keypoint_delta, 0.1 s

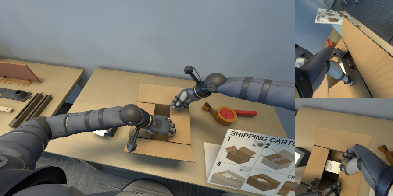R 129 538 363, -61 72 -34, 16 53 83, 13, tips 15 35 123, 21 62 125, 4 64 125, -12 64 122, -28 66 109. L 54 588 251, 5 96 26, -99 0 16, 96, tips 14 11 123, 21 -106 124, 4 -107 125, -13 -107 122, -27 -103 103. Base. Head 12 53. Camera 733, 0 80 61, 100 0 0

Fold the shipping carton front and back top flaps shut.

R502469524501505509498496497t500497501i500501500m499500500r500498500l500497500 L499503500500500500500500500t500496502i500500500m500500500l500498499 B500500500
